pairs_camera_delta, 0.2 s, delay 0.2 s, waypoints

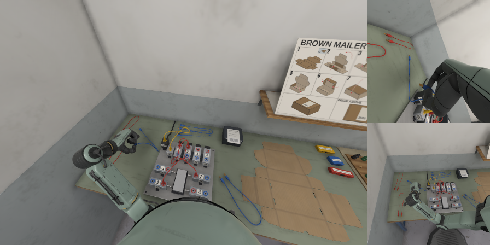R -252 120 704, 47 43 77, -10 -84 53, 0, tips 23 42 128, 25 66 131, 8 54 76, -13 52 68. Base. Head 7 46. Camera 755, 0 -69 -72

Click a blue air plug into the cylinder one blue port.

position x=+0 y=+1 z=-3 rotation rx=+0.3 ry=+0.0 rz=+0.0 thumb thumb_x=+2 thumb_y=+22 thumb_z=-12 index index_x=+5 index_y=-21 index_z=-15 middle middle_x=+0 middle_y=+0 middle_z=+0 ring ring_x=+0 ring_y=-1 ring_z=+0 | base forward=-44 left=+0 turn_left=+0.0
